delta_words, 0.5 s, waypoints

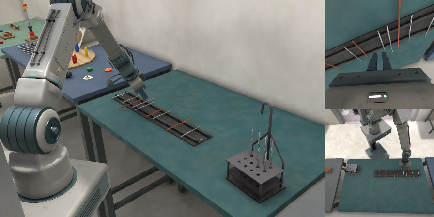R -123 639 1357, 32 88 36, -43 -21 88, 13. Base. Camera 1522, -3 46 89, 100 7 0

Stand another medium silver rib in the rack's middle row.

R left 39 down 17 away 34 tipnear 11 ccw 13 tipright 5 B500500500
